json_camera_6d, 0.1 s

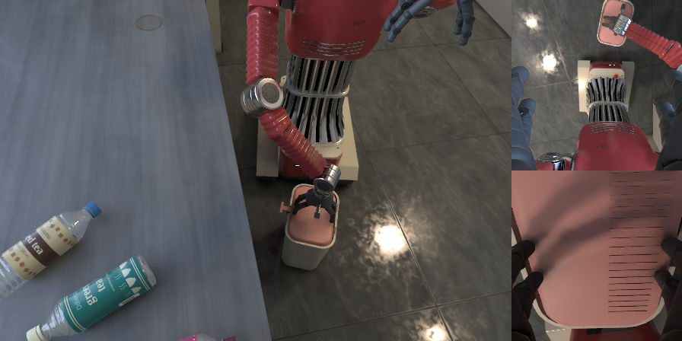R 218 156 1320, -4 56 83, -98 -20 9, 123, tips 18 -68 147, 18 70 146, -18 70 146, -18 -68 146. L 352 -286 732, -3 56 83, -100 -5 -1, 126, tips 18 74 147, 18 -74 147, -18 -74 147, -18 74 147. Camera 1479, 3 -56 -83
{"right": {"position": [0.218, 0.156, 1.320], "rotation": [-0.215, 0.804, -0.554, -0.976, -0.199, 0.090], "gripper": 0.123, "thumb": [0.018, -0.068, 0.147], "index": [0.018, 0.070, 0.146], "middle": [-0.018, 0.070, 0.146], "ring": [-0.018, -0.068, 0.146]}, "left": {"position": [0.352, -0.286, 0.732], "rotation": [-0.033, 0.827, -0.562, -0.999, -0.046, -0.009], "gripper": 0.126, "thumb": [0.018, 0.074, 0.147], "index": [0.018, -0.074, 0.147], "middle": [-0.018, -0.074, 0.147], "ring": [-0.018, 0.074, 0.147]}}

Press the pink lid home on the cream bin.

{"right": {"position": [0.215, 0.163, 1.334], "rotation": [-0.214, 0.806, -0.552, -0.976, -0.197, 0.089], "gripper": 0.121, "thumb": [0.019, -0.069, 0.146], "index": [0.018, 0.069, 0.146], "middle": [-0.018, 0.068, 0.146], "ring": [-0.018, -0.069, 0.146]}, "left": {"position": [0.352, -0.284, 0.732], "rotation": [-0.033, 0.827, -0.561, -0.999, -0.046, -0.009], "gripper": 0.126, "thumb": [0.018, 0.074, 0.147], "index": [0.018, -0.074, 0.147], "middle": [-0.018, -0.074, 0.147], "ring": [-0.018, 0.074, 0.147]}}
